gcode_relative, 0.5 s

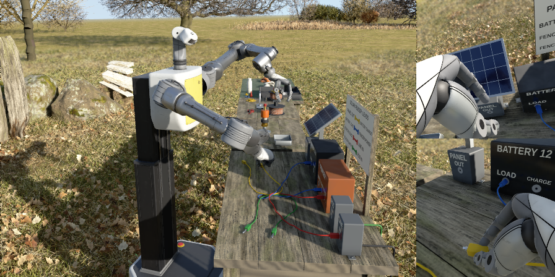R 438 128 74, -29 50 -82, 87 50 0, 2, tips 16 36 133, 17 61 135, 7 48 72, -11 45 64. L 498 339 373, 13 -21 -97, -85 -53 0, 17, tips 15 -27 134, 16 -74 135, 7 -47 80, -11 -44 71. Base. Camera 873 -1774 812, -34 89 -29, 94 35 -2

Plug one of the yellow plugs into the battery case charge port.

T1 G91 G1 X26.1 Y2.4 Z36.5 A-2.0 B3.2 C-17.2 S0.0
T1 M100 (thumb) 0.0 -0.7 0.0
T1 M100 (middle) 0.1 1.1 -2.7
T1 M100 (ring) -0.1 1.8 -2.7
T2 G91 G1 X0.0 Y0.0 Z0.0 A0.0 B0.0 C0.0 S16.9
